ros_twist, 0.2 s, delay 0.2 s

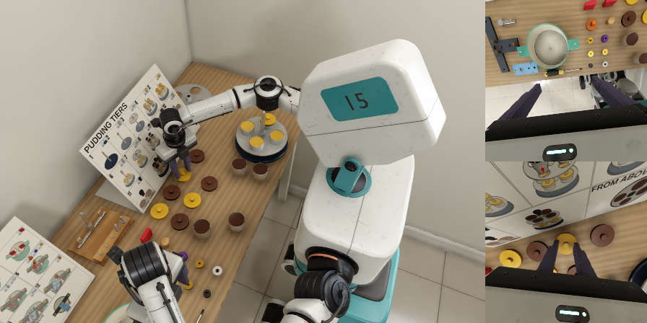R 593 -94 29, 0 0 -100, -43 -90 1, 36. L 346 379 261, 0 0 -100, 0 -100 0, 128. Base. Camera 110 541 1123, 22 -55 -80, -92 -38 1

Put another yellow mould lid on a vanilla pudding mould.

right_twist: {linear: {x: 0.000, y: 0.000, z: 0.000}, angular: {x: 0.00, y: 0.00, z: 0.00}}
right_gripper: {position: 0.000}
left_twist: {linear: {x: 0.000, y: 0.000, z: 0.000}, angular: {x: 0.00, y: 0.00, z: 0.00}}
left_gripper: {position: 0.128}
cmd_vel: {linear: {x: 0.000, y: 0.000}, angular: {z: 0.00}}
